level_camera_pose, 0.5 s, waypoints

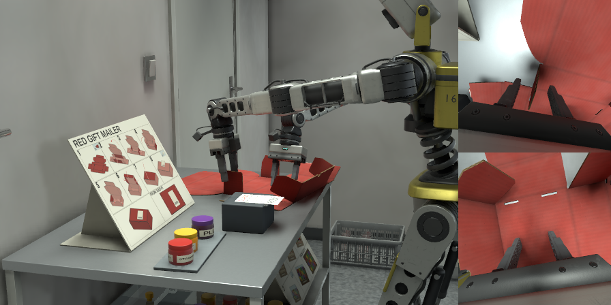R 159 504 1956, -18 93 -33, -87 0 49, 55. L -6 471 1939, 13 99 -8, 49 0 87, 55. Base. Camera 1355, 0 20 98, 100 2 0
R540626739482593467413500549055 L498618735513599492549500587055 B500500500

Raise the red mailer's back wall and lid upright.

R540626739482593467413500549088 L498618735514599492549500587046 B501500500
